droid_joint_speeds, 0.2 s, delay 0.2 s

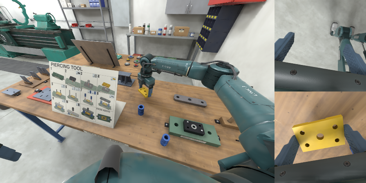R joints 86 30 -90 76 -93 88 -66, 551 -170 71, 0 0 -100, -93 -37 0, 86. L joints 102 101 -94 134 -86 97 -146, 272 389 134, 0 0 -100, 0 -100 0, 97. Torso joints 418. Base. Head -13 41. Camera 112 -19 474, 73 -16 -66, -22 -98 0

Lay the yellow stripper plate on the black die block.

[0.04, 0.10, 0.03, 0.68, 0.04, 0.08, -0.38, 0.32, 0.00, 0.00, 0.00, 0.00, 0.00, 0.00, 0.00, 0.12, 0.000, 0.000, 0.000, 0.00, 0.00, 0.00]
